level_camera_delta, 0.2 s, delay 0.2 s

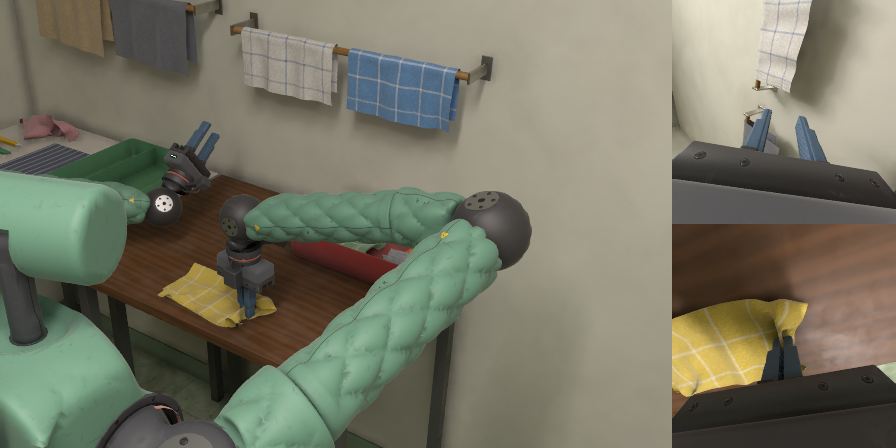R -161 890 1256, 0 100 0, 79 0 -61, 3. L -280 675 1651, 44 -58 69, 31 82 48, 35. Camera 903, 1 48 88, 100 -2 0

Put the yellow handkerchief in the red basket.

R496485503500500500501 L500501500
